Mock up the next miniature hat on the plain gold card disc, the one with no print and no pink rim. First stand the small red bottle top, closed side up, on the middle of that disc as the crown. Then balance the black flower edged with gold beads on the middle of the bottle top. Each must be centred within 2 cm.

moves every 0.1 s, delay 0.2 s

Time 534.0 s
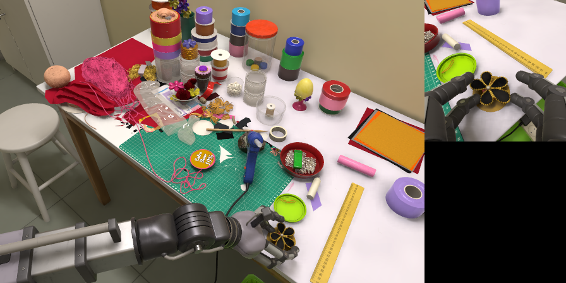C548 R542674336578558521526500404060t518462647i518538647m482530646r482470646e469638317

Rm500505500r500496501
Rm500506500r500495500
Rr500495500
hold
hold
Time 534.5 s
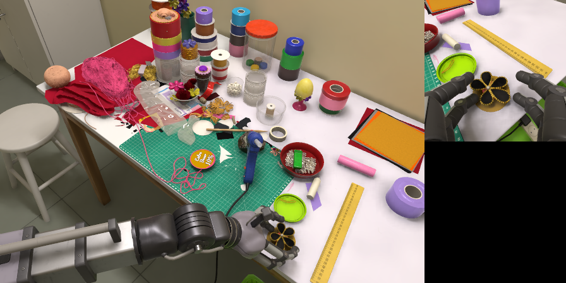C548 R542674336578558521526500404060t518462647i518538647m482536646r482465647e469638317

hold
R500496500e500496500
R500489500e500489500
R500481500e500482500
R500475500e499478499
R500471500e498477499
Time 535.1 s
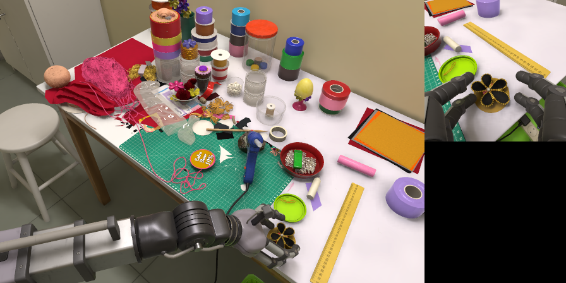C548 R542670336578558521526500404060t518462647i518538647m482537646r482462646e469634317

R500471500e498477499
R500474500e499478500
R501474500e500478500
R500474500e500478500
R500474500e500478500
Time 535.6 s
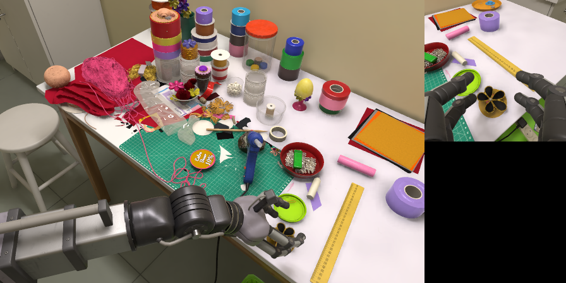C548 R542657336579557522526500404060t518462647i518538647m482537646r482462646e468624317

R500477500e501478500
R500483500e503479500
R500490500e502488500
R500497500
hold
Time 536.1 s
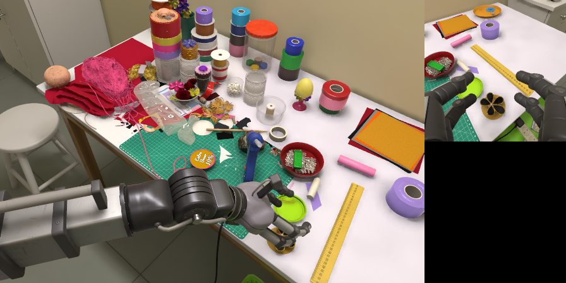C548 R542646336578558521526500404060t518462647i518538647m482537646r482462646e469611317

hold
hold
hold
hold
hold
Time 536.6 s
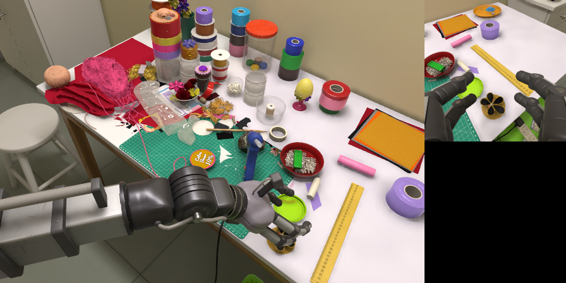C548 R542646336578558521526500404060t518462647i518538647m482537646r482462646e469610317

hold
hold
hold
hold
hold
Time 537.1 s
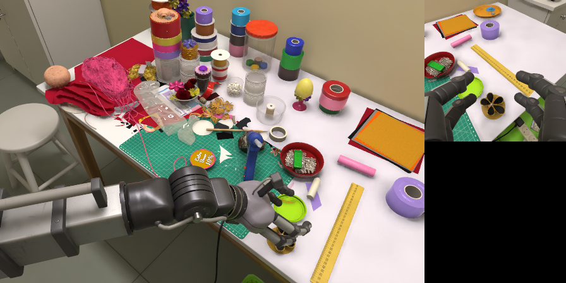C548 R542646336578558521526500404060t518462647i518538647m482537646r482462646e469610317

done
